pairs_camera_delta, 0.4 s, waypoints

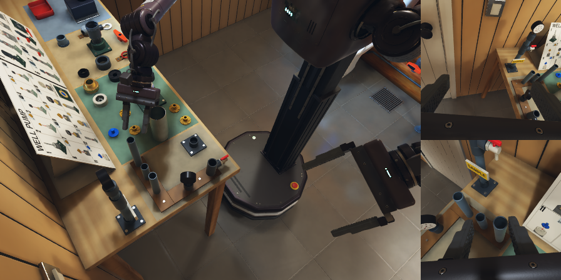R -218 -37 862, -17 95 26, -98 -20 6, 46. L 198 100 521, -83 42 36, -30 -89 35, 110. Base. Camera 939, 5 -52 -85

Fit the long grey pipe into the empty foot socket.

R: position x=-17 y=+10 z=+14 rotation rx=+1.3 ry=+1.8 rz=+2.3 | L: position x=+0 y=+0 z=+0 rotation rx=-0.1 ry=+0.0 rz=+0.0 | base forward=+0 left=+0 turn_left=+0.0
